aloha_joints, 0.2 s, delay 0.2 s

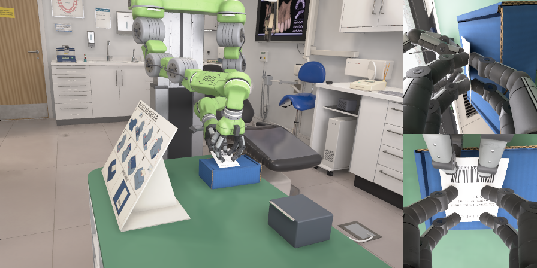R joints -16 35 40 17 51 -130 -26, 582 -40 844, -21 0 -98, 1 100 0, 25, tips 19 -21 147, 18 21 147, -18 20 147, -18 -20 147. L joints -43 -33 54 73 -33 -54 65, 529 -39 843, 89 -11 -45, -44 13 -89, 0, tips 18 4 146, 18 -7 146, -18 -4 146, -18 7 146. Torso joints 676. Base. Camera 1533 -516 1216, -89 36 -27, 36 93 3
[-0.751, -0.582, 0.942, 1.268, -0.572, -0.934, 1.130, 0.00, 0.018, 0.004, 0.146, 0.018, -0.007, 0.146, -0.018, -0.004, 0.146, -0.018, 0.007, 0.146, -0.278, 0.609, 0.706, 0.293, 0.882, -2.274, -0.456, 0.20, 0.019, -0.021, 0.147, 0.018, 0.021, 0.147, -0.018, 0.020, 0.147, -0.018, -0.020, 0.147, 0.676, 0.000, 0.000, 0.000]

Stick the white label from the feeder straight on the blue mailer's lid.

[-0.749, -0.580, 0.941, 1.266, -0.571, -0.932, 1.128, 0.00, 0.018, -0.005, 0.141, 0.018, 0.008, 0.138, -0.018, 0.009, 0.140, -0.018, -0.010, 0.137, -0.276, 0.614, 0.633, 0.323, 0.838, -2.201, -0.505, 0.20, 0.019, -0.021, 0.147, 0.018, 0.021, 0.147, -0.018, 0.020, 0.147, -0.018, -0.021, 0.147, 0.676, 0.000, 0.000, 0.000]
